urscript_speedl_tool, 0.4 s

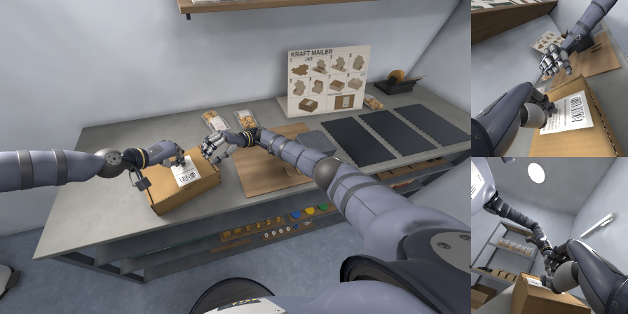R -82 469 387, -72 37 -59, -42 -91 -5, 21, tips 15 29 124, 22 64 125, 4 65 125, -12 65 122, -28 67 109. L -189 505 392, 23 94 26, -63 34 -69, 0, tips 14 -54 118, 23 -48 125, 3 -50 125, -12 -50 122, -27 -53 109. Base. Head -16 50. Camera 1421, 0 77 64, 100 0 0

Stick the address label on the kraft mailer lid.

speedl(in_tool([0.006, 0.026, -0.045, 0.00, 0.00, 0.00]), a=5) # right
rq_move(200) # right
set_thumb([0.000, 0.000, 0.000]) # right
set_index([0.000, 0.000, 0.000]) # right
set_middle([0.000, 0.000, 0.000]) # right
set_ring([0.000, 0.000, 0.000]) # right
set_little([0.000, 0.000, 0.000]) # right
speedl(in_tool([0.000, 0.000, 0.000, 0.00, 0.00, 0.00]), a=5) # left
rq_move(255) # left
set_thumb([-0.005, 0.001, -0.004]) # left
set_index([0.004, -0.002, 0.001]) # left
set_middle([0.000, 0.000, 0.000]) # left
set_ring([0.000, 0.000, 0.000]) # left
set_little([0.000, 0.000, 0.000]) # left
set_base([0.000, 0.000, 0.000])
set_head([0.00, 0.00])
